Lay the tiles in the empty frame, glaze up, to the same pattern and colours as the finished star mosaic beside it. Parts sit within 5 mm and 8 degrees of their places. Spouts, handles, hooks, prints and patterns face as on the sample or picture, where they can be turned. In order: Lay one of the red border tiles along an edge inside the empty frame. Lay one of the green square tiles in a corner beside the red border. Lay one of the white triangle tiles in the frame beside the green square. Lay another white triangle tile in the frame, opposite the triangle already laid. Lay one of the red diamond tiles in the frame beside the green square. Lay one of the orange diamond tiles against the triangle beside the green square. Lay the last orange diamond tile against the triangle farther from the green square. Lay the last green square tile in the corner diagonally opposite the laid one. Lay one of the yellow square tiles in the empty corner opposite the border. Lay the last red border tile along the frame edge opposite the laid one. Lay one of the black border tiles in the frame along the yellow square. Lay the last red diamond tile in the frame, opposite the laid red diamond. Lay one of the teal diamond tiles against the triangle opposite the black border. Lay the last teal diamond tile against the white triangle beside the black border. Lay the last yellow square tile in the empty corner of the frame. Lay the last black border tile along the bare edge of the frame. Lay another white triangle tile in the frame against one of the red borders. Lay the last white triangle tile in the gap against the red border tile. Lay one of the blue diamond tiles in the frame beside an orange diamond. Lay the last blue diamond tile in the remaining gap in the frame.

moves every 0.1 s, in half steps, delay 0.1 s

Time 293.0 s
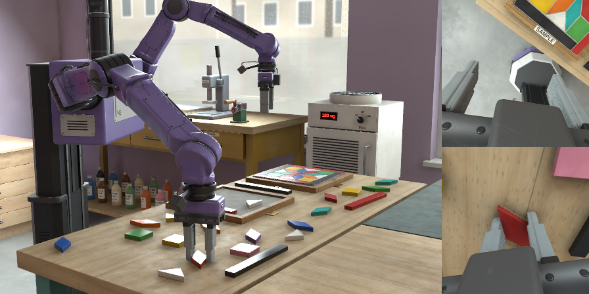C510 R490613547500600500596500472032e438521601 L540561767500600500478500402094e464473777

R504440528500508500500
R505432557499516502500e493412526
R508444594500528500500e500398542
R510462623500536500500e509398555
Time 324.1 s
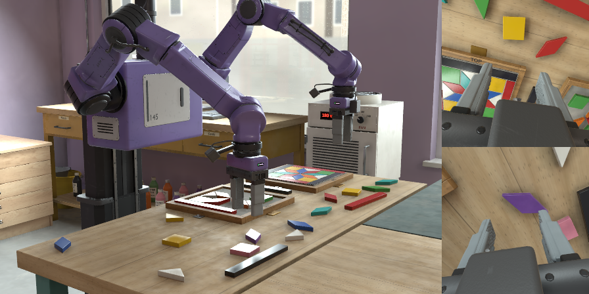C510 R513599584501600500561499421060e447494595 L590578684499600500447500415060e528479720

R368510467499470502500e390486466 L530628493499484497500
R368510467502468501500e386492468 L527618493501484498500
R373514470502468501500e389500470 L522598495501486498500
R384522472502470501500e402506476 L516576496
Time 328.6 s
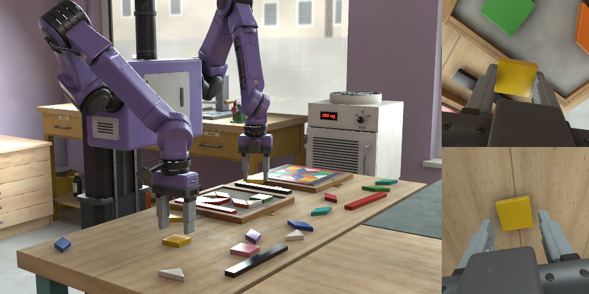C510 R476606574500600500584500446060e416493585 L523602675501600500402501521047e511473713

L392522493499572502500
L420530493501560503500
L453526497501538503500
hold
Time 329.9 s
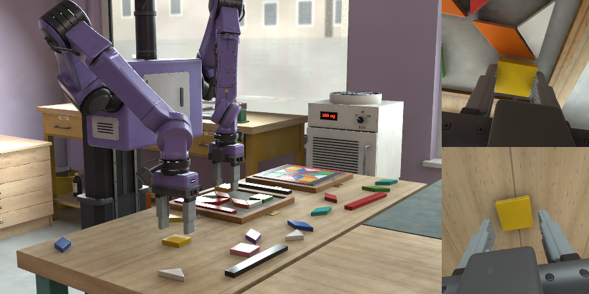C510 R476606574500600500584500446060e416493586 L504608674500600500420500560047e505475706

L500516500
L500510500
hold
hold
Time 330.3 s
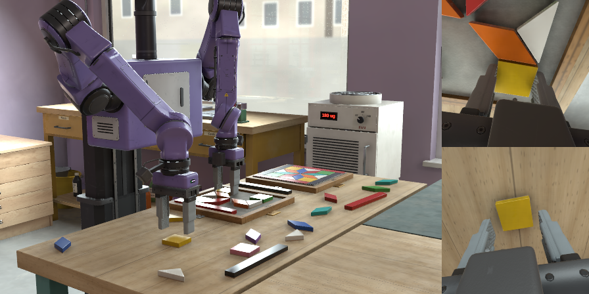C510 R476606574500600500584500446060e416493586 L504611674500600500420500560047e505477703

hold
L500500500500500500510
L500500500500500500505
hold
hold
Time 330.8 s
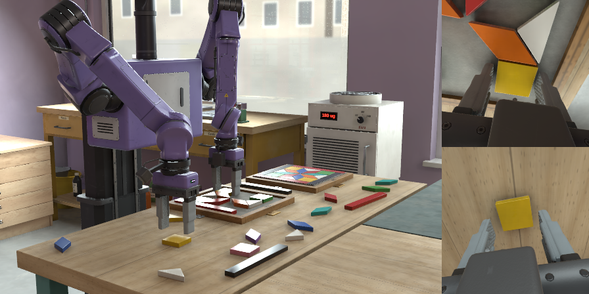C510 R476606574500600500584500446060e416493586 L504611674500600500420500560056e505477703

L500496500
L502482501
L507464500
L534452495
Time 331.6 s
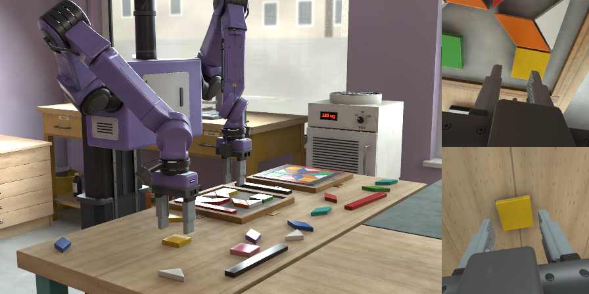C510 R475606574500600500584500446060e416493586 L512603673500600500421500561036e510473711

L643498477501504498500
L646500476501504498500
L646500476501504498500
L646500476
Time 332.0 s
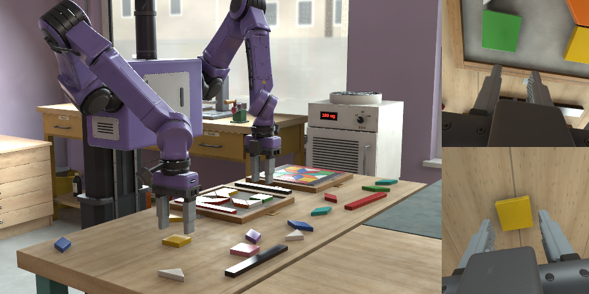C510 R476606574500600500584500446060e416493585 L533602669499600500422500563036e523478716

L646500476499504497500
L644500475
L644500475498504499500
L644500475500504500500
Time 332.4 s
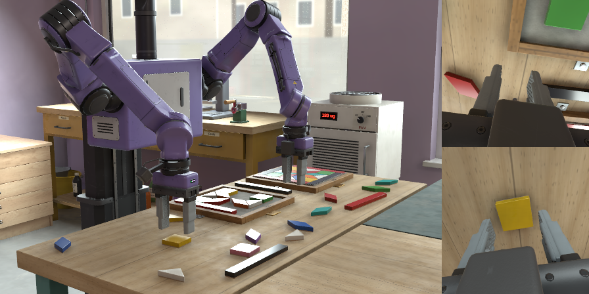C510 R476606574500600500584500446060e416493585 L555602665500600500423500564036e534485718

L644500475
L644500475501504498500
L642502474499504497500
L635506474499504497500
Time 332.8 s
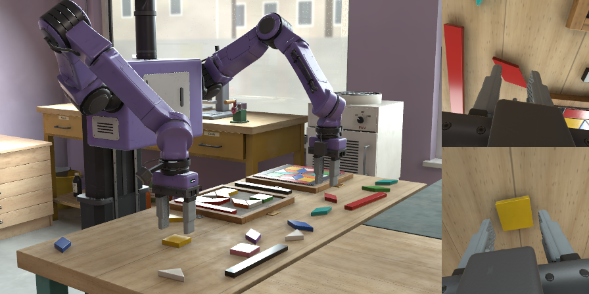C510 R476606574500600500584500446060e416493586 L577602661499600500425499566036e543496718

L623514474
L597524479498504499500
L569532486
L538526491
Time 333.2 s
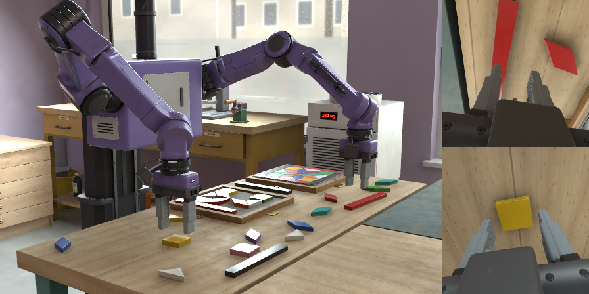C510 R476606574500600500584500446060e416493586 L597603658499600501426499567036e549510715

L518516494
hold
hold
hold
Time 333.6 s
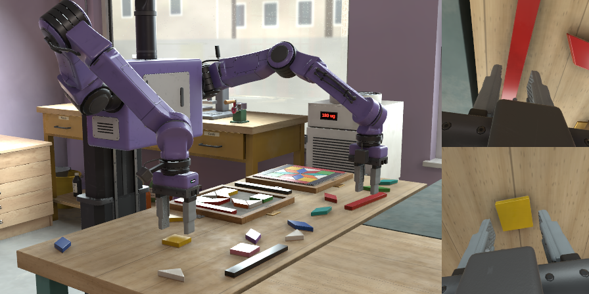C510 R476606574500600500584500446060e416493586 L602607657500600500426500568036e550516713

hold
L501514498
L499528497
L499534497
L498530499
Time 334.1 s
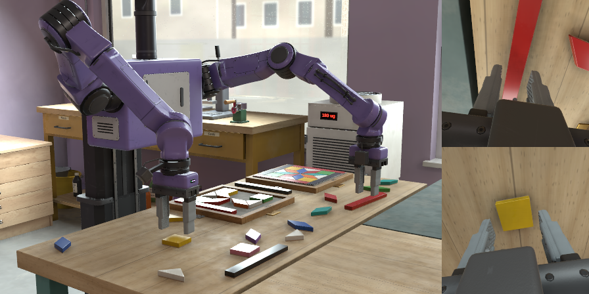C510 R476606574500600500584500446060e416493586 L602608657500600500426500568036e550517712

L500520500
hold
hold
L500500500500500500482
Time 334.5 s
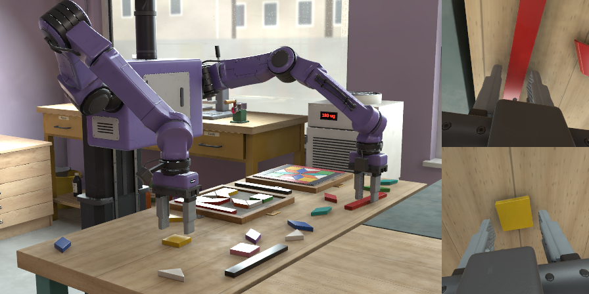C510 R476606574500600500584500446060e416493586 L602612656500600500426500568036e550520711

L500500500
hold
hold
hold
L500500500500500500494
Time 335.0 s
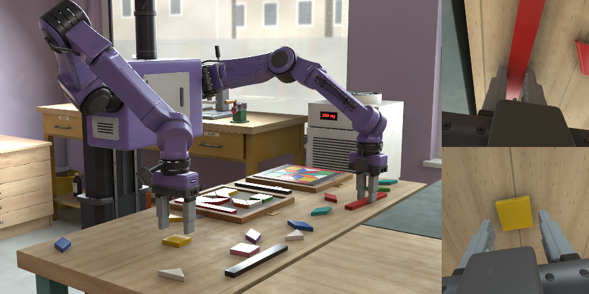C510 R476606574500600500584500446060e416493586 L602612656500600500426500568024e550520711

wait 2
L500482500
L495462501500498500500
L471442506500486500500
L442436511500470500500
L405448517500448500500
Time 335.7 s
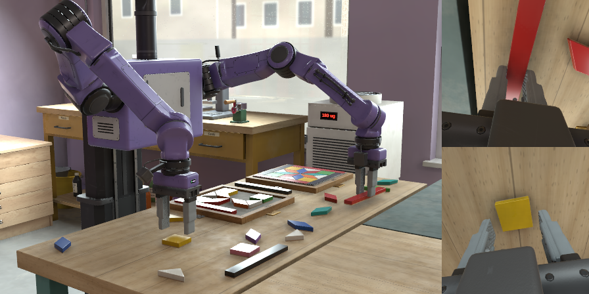C510 R476606574500600500584500446060e416493586 L600607657500600500424500565024e550516712

L379466522500432500500
L360484527502420501500
L353494530502414501500
L352498532502412501500
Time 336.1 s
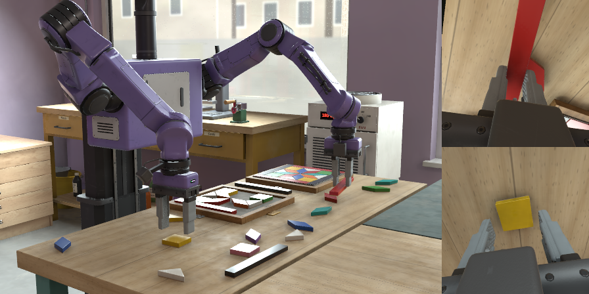C510 R476606574500600500584500446060e416493585 L582602659501600499407501536024e543499715

L352500532502412501500
L352500532501412503500
L352500532501412503500
L353500530499412502500
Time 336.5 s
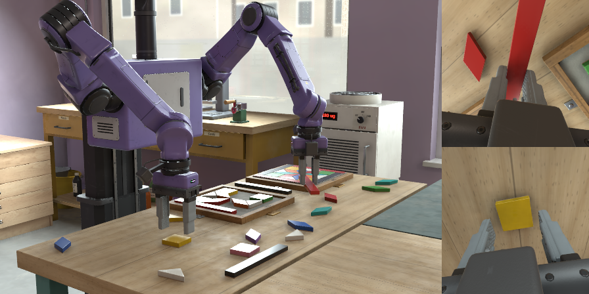C510 R476606574500600500584500446060e416493585 L559602664500600500401500490024e530485711

L353500530500412500500
L360504530502412501500
L373510528502412501500e407474479
L397518524502422501500e436486482
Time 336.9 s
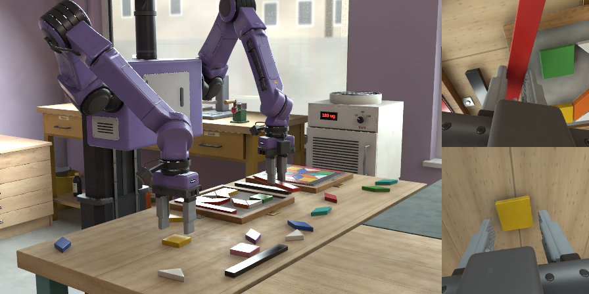C510 R476606574500600500584500446060e416493586 L537602668501600500416500446024e513477707

L421524518500436500500e462496486
L452520510500458500500e483502490
Le494502494
hold
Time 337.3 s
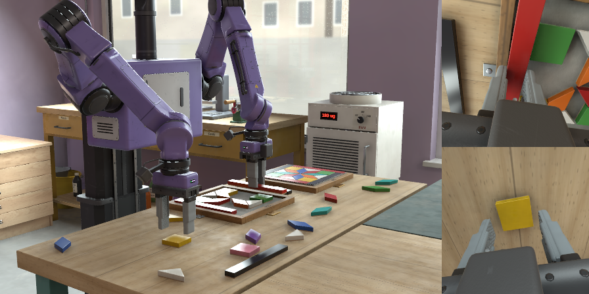C510 R476606574500600500584500446060e416493586 L525605670501600500438501422024e505476705

hold
hold
hold
L499506502
L499512502
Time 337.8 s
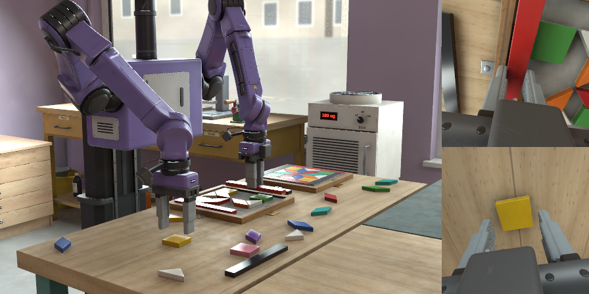C510 R476606574500600500584500446060e416493585 L525605670501600500440500420024e505476704

L501518503
L501522503499500502500
L499520502
L500516500
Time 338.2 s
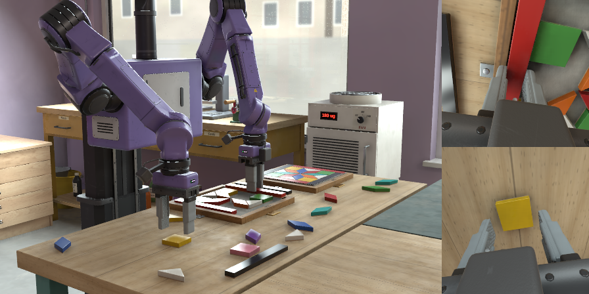C510 R476606574500600500584500446060e416493585 L525608671500600500439500420024e506477703

L500510500500500500500
hold
hold
hold
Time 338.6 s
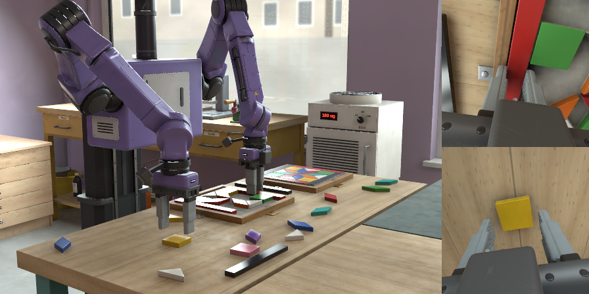C510 R476606574500600500584500446060e416493585 L525610671500600500439500420024e507478702

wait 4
L500500500500500500510
L500500500500500500505
hold
hold
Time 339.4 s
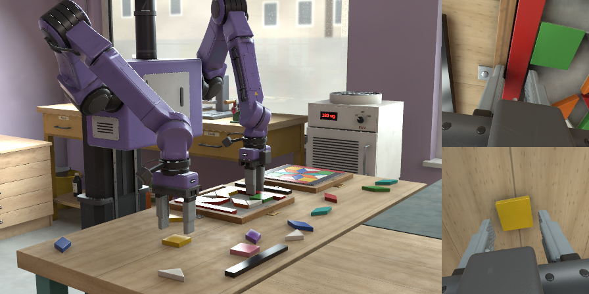C510 R476606574500600500584500446060e416493585 L525610671500600500439500420029e507479702

L501492503
L502474508
L509460524
L520454556
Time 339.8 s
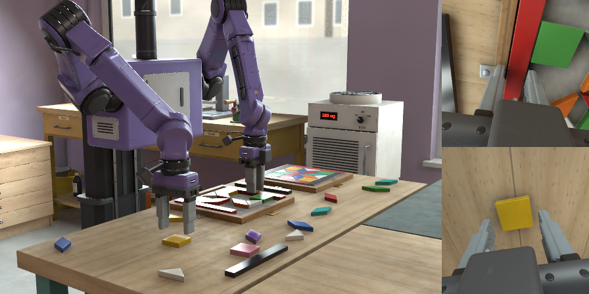C510 R476606574500600500584500446060e416493585 L525608671500600500439500421029e507478702

L532462590500500500507
L540480615
L541502618
L534522598
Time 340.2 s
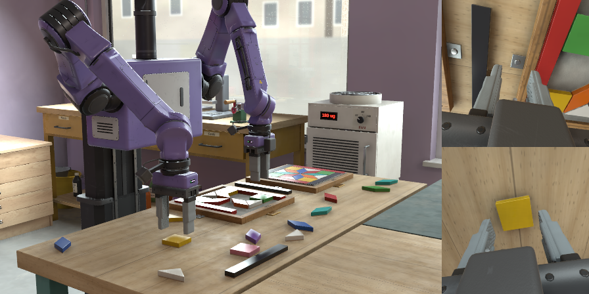C510 R476606574500600500584500446060e416493585 L530602684500600499439500420036e508472712

L523530570
L513524541
hold
hold
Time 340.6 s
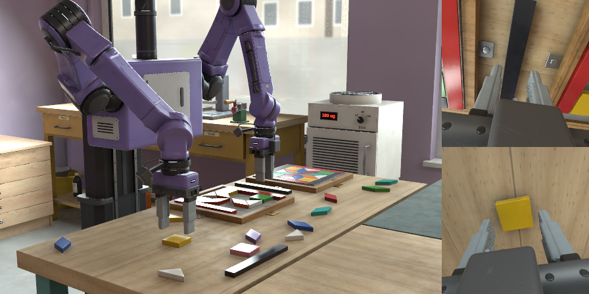C510 R476606574500600500584500446060e416493585 L533606695500600499439499420036e514472717

hold
hold
hold
L503516499
L503528499
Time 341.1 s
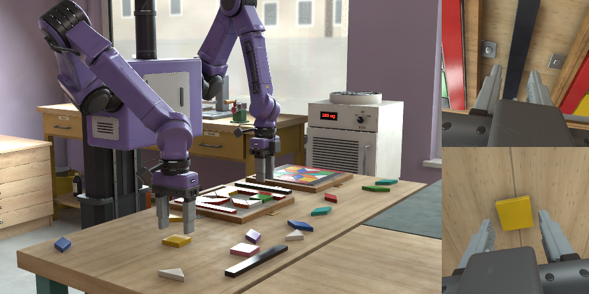C510 R476606574500600500584500446060e416493585 L533607696500600500439500420036e515472717

L502534501
L502530501
L500520500
hold
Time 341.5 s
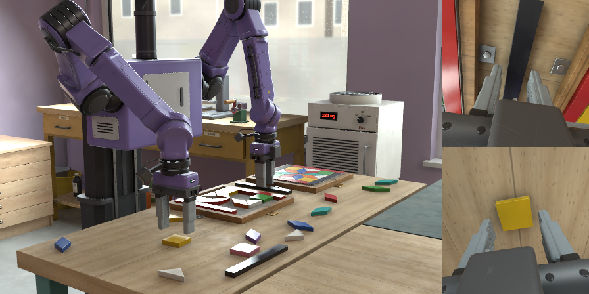C510 R476606574500600500584500446060e416493585 L534611696500600500439500420036e518475714

hold
L500500500500500500482
hold
hold
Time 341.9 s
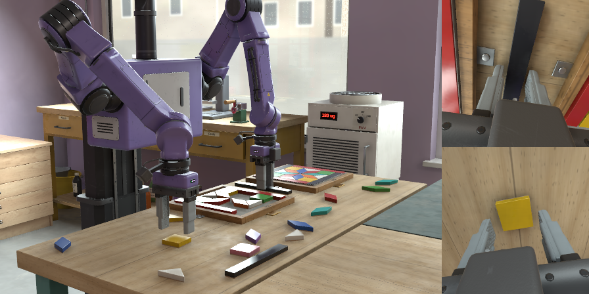C510 R476606574500600500584500446060e416493585 L534612696500600500439500420024e518476713

hold
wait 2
L500482500
L495464497500502500500
L478446482500518500500
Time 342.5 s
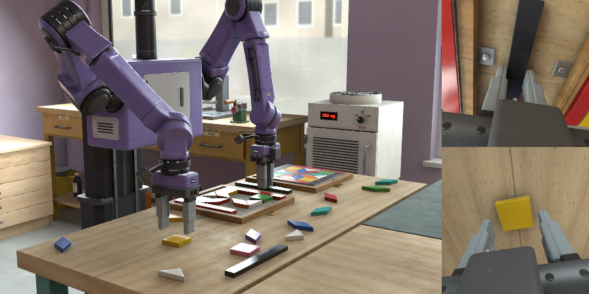C510 R476606574500600500584500446060e416493585 L534611696500600500439500420024e518476713

L455440463500540500500
L429450443500568500500
L407468430500590500500
L392484423502604501500
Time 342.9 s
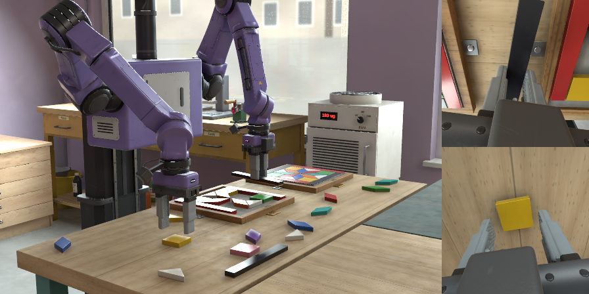C510 R476606574500600500584500446060e416493585 L527603690500600500423500436024e510471717

L383494422502612501500
L378498428499614502500
L373500432499616502500
L375504440499616502500
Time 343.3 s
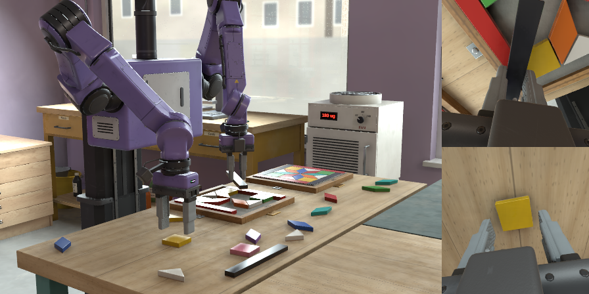C510 R476606574500600500584500446060e416493586 L510602678501600501401501489024e504470713

L381508449499612502500e490518463
L402516461499600502500e504524463
L425520473499582502500e515526464
L455518485499554502500
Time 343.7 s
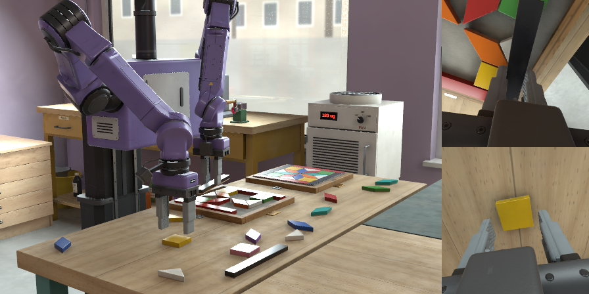C510 R476606574500600500584500446060e416493586 L492603671501600500411501545024e501473708

L476512493499530502500
hold
hold
hold
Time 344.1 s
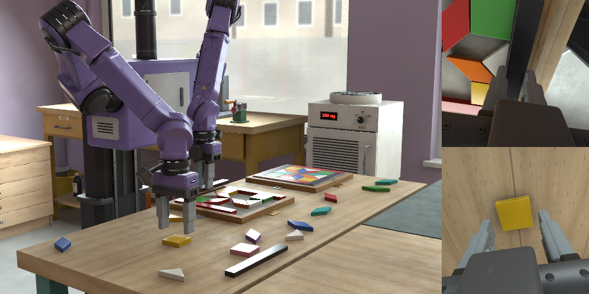C510 R476606574500600500584500446060e416493585 L488605669500600500420500560024e502475704

hold
L500498500e512502500
Le531508503
Le552514503
Le567522505
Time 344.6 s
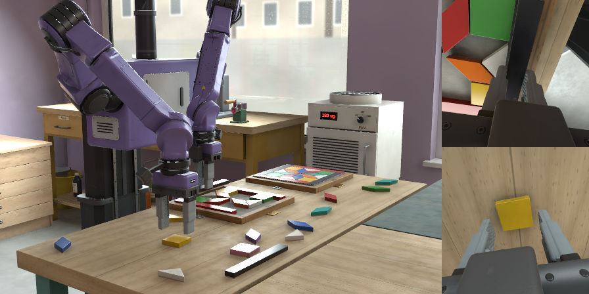C510 R476606574500600500584500446060e416493585 L488605669500600500420500561024e504475704

Le573526507
L501504498
L501508498
L498512499e512514491
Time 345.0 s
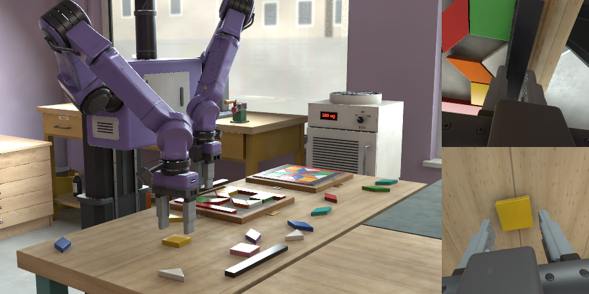C510 R476606574500600500584500446060e416493585 L488605669500600500420500561024e514479705

L497516501e503512488
L499514502e500510488
L502512501e497508489
L502508501e497504493
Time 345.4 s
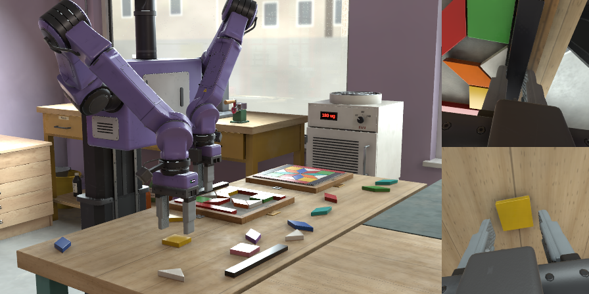C510 R476606574500600500584500446060e416493585 L488607669500600500420500561024e515481703

L500504500e498502496
Le499502497
hold
hold
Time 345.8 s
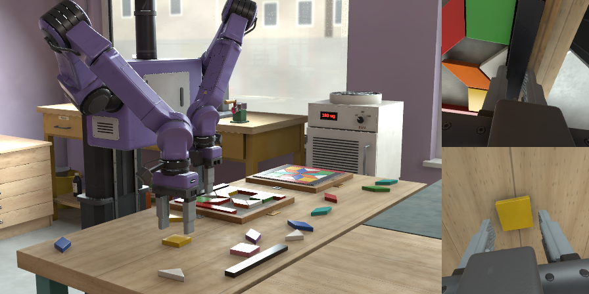C510 R476606574500600500584500446060e416493585 L488608669500600500420500560024e515481702

hold
L500500500500500500510
L500500500500500500505
hold
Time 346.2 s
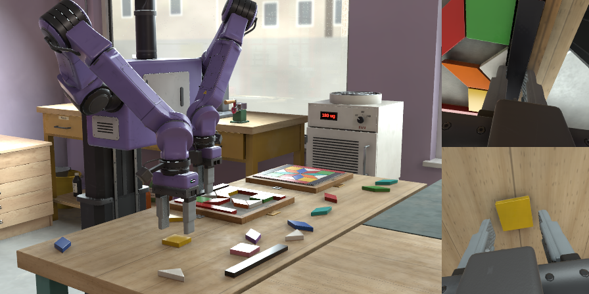C510 R476606574500600500584500446060e416493585 L488608669500600500420500560030e515481702

hold
L502494501
L506478501
L522464499
L553460497500496500500
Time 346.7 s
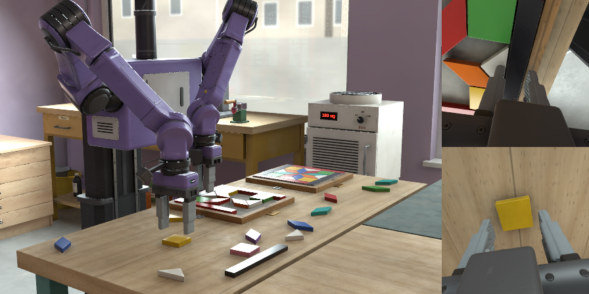C510 R476606574500600500584500446060e416493585 L488607669500600500420500561029e515481703

L587466495500490500517
L616480493502484501500
L635490493502480501500
L642498493500478500500
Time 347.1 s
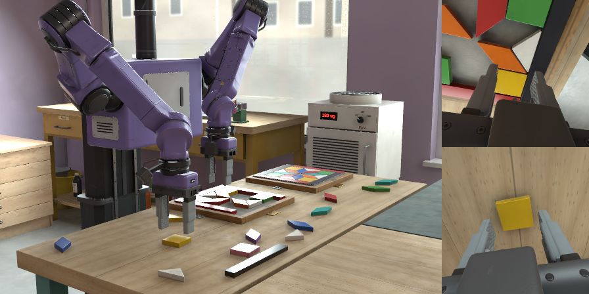C510 R476606574500600500584500446060e416493585 L501602668500600500417500556046e524480712

L647500493501476498500
L647500493501476498500e559530550
L650500492501476498500e555534548
L648500491501476498500e553538544
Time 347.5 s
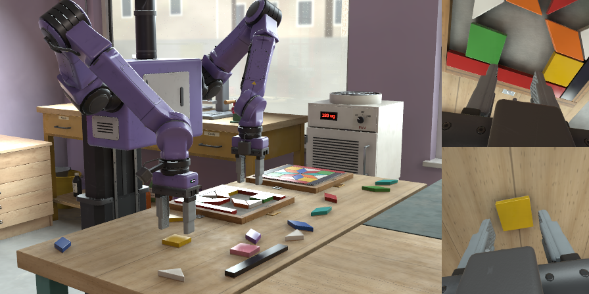C510 R476606574500600500584500446060e416493585 L524602667499600500411500546046e534483721

L650500492501476498500e546538535
L648500491501476498500
L648500491498476499500
L648500491498476499500
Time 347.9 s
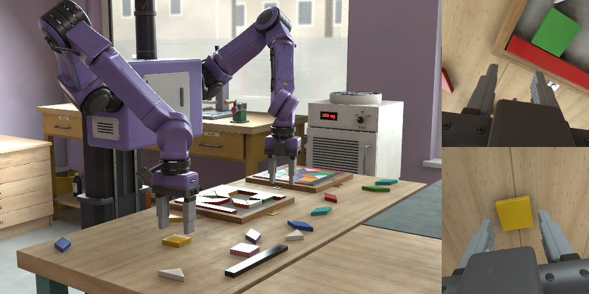C510 R476606574500600500584500446060e416493586 L547602665499600501406499534046e542490727

L645504492498476499500
L637512494501476498500
L618524494501478498500
L587534495501482498500
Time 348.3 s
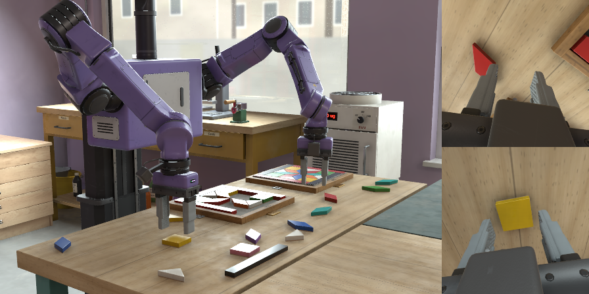C510 R476606574500600500584500446060e416493586 L569603664499600500402499522046e547497728

L556536496499486497500
L530528497
hold
hold
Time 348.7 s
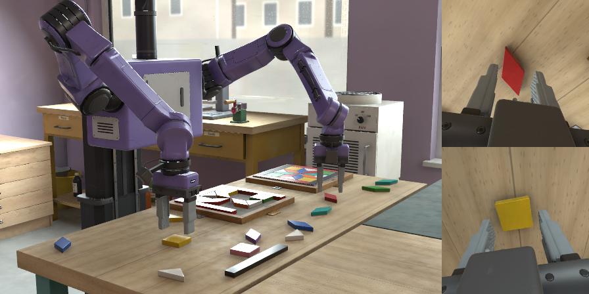C510 R476606574500600500584500446060e416493586 L578608664500600500401500515046e550503726

L500500500500498500500
L500500500
hold
hold
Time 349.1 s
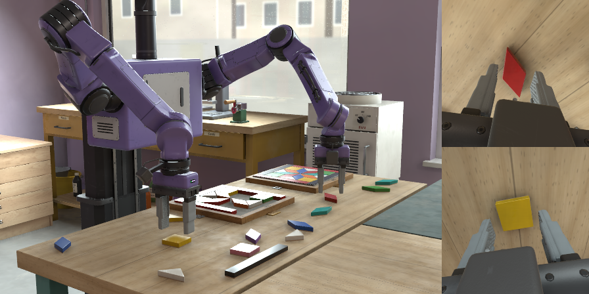C510 R476606574500600500584500446060e416493585 L578608664500600500401500514046e550503725

L500514500e506512501
L500526500
L500534500
L500530500
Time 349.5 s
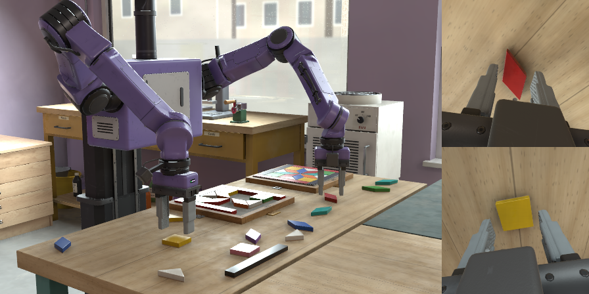C510 R476606574500600500584500446060e416493585 L578610664500600500401500513046e551505725

L500520500
hold
hold
L500500500500500500482
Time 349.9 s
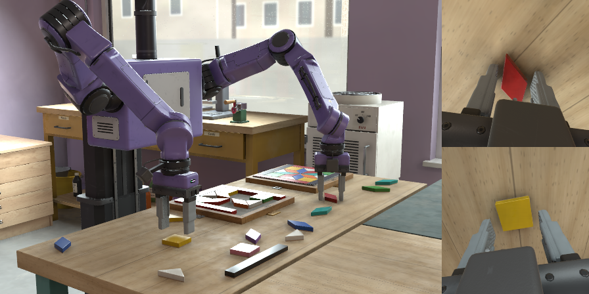C510 R476606574500600500584500446060e416493585 L578614663500600500401500514046e551507724

hold
hold
hold
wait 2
L499480502
